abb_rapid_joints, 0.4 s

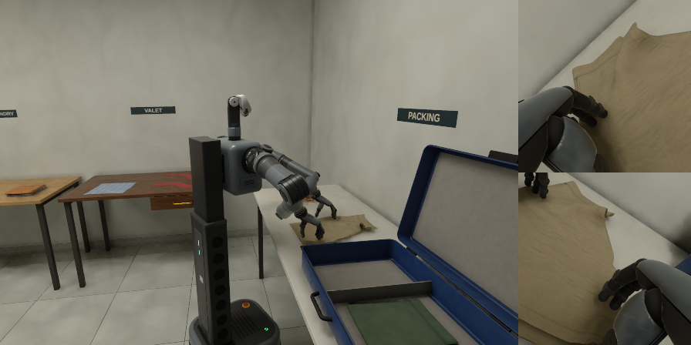R joints -27 85 -40 143 -15 -61 114, 316 -274 52, 3 11 -99, 90 -44 -2, 54, tips 17 12 123, 27 82 125, 6 82 124, -16 82 121. L joints 76 21 -91 67 -126 42 -126, 573 -112 32, -1 2 -100, -89 47 2, 95, tips 17 10 123, 29 -102 124, 6 -101 125, -18 -103 121. Torso joints 702. Base. Camera -607 -1298 723, 51 83 -25, 85 -53 -2
T_ROB_R: MoveAbsJ [-27.4,84.6,-40.4,143.2,-14.6,-61.1,113.9], vmax, fine, tool0;
T_ROB_R: g_MoveTo 53.6;
T_ROB_R: Set_thumb [16.7,11.5,123.2];
T_ROB_R: Set_index [26.7,81.6,124.6];
T_ROB_R: Set_middle [5.6,81.7,124.2];
T_ROB_R: Set_ring [-15.8,82.5,121.1];
T_ROB_L: MoveAbsJ [76.3,20.5,-91.2,67.3,-125.7,41.6,-126.0], vmax, fine, tool0;
T_ROB_L: g_MoveTo 94.8;
T_ROB_L: Set_thumb [16.7,9.6,122.8];
T_ROB_L: Set_index [28.7,-102.0,124.5];
T_ROB_L: Set_middle [5.6,-101.3,125.0];
T_ROB_L: Set_ring [-17.6,-102.8,120.9];
Set_torso [702.2];
Set_base [0.0,0.0,0.0];

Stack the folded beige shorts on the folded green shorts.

T_ROB_R: MoveAbsJ [-33.3,70.2,-26.0,142.3,-6.5,-63.0,92.9], vmax, fine, tool0;
T_ROB_R: g_MoveTo 61.0;
T_ROB_R: Set_thumb [16.7,6.7,123.3];
T_ROB_R: Set_index [26.8,86.3,124.6];
T_ROB_R: Set_middle [5.6,86.8,124.2];
T_ROB_R: Set_ring [-15.8,86.8,121.1];
T_ROB_L: MoveAbsJ [76.9,20.0,-90.8,67.2,-125.4,42.7,-125.5], vmax, fine, tool0;
T_ROB_L: g_MoveTo 95.3;
T_ROB_L: Set_thumb [16.6,9.6,123.3];
T_ROB_L: Set_index [29.1,-102.1,124.4];
T_ROB_L: Set_middle [5.6,-102.9,124.0];
T_ROB_L: Set_ring [-18.0,-102.8,120.9];
